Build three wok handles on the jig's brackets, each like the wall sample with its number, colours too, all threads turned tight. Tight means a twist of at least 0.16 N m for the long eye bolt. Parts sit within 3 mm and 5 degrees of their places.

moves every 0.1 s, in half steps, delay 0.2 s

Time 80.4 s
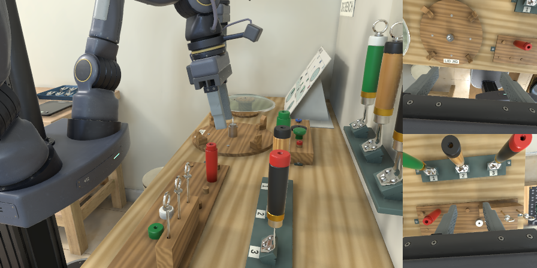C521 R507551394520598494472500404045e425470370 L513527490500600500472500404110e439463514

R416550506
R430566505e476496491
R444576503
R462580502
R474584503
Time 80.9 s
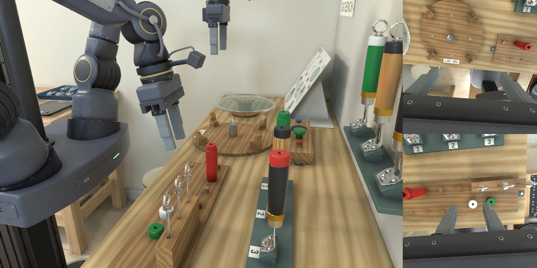C521 R484563395520598494472500404045e412466368 L513527490500600500472500404110e439463514

R486586501
R492586502
R496576500
R498562500
R498536500
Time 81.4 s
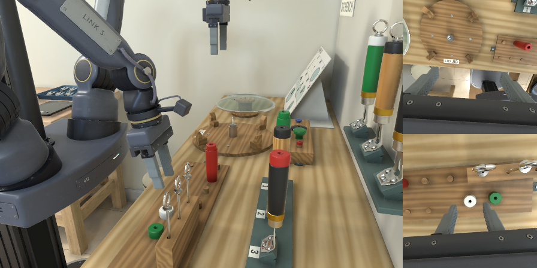C521 R478585396520598494472500404045e424470370 L513527490500600500472500404110e439463514

R498514500
hold
R498502500
R498504500
R498520500
R498538502
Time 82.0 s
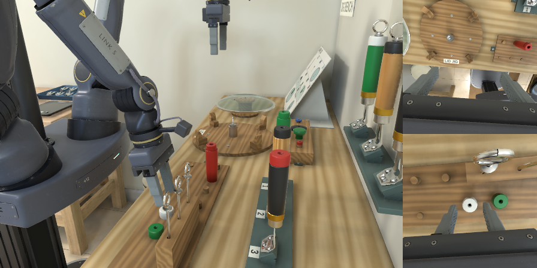C521 R478593396520598494472500404045e431472373 L513527490500600500472500404110e439463514

R498546502
R498538500500500498460
R496524500500500498460
R496512500500500500460
R498506500500500500464
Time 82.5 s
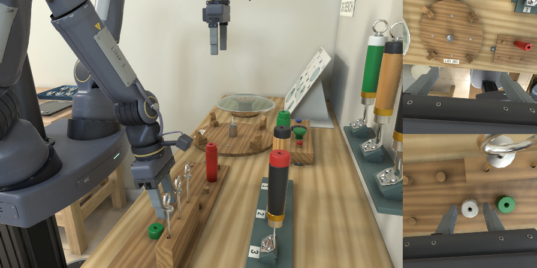C521 R478601396520598494472500404045e438476377 L513527490500600500472500404110e439463514

R498504500
hold
hold
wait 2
R498468500
R498430500
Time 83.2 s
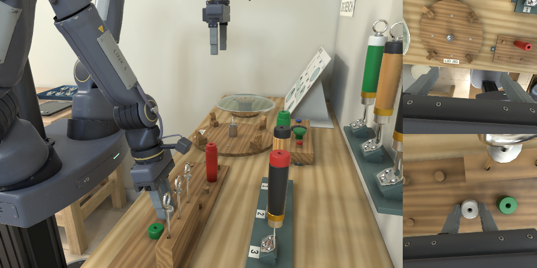C521 R478602396520598494472500404032e439476378 L513527490500600500472500404110e439463514

R496402500
R498394500
R504390502
R514396505500498500500
R530404511500494500500
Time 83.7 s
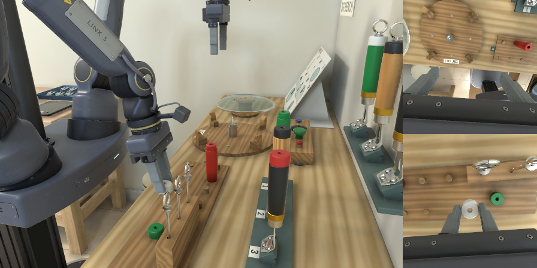C521 R478583396521598494472500404032e422469370 L513527490500600500472500404110e439463514

R545412518500490500500
R563430523500488500500e520506497
R573450525500486500500
R581464528500486500500
R583474532500486500500
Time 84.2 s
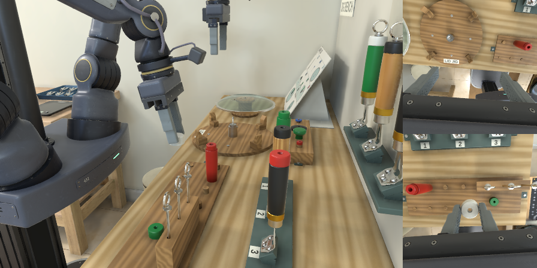C521 R487558399521598496478500402032e414466369 L513527490500600500472500404110e439463514

R583480532500484498500
R585482530500484498500
R585482530500484498500
R585484530500484498500
R583484530500484498500
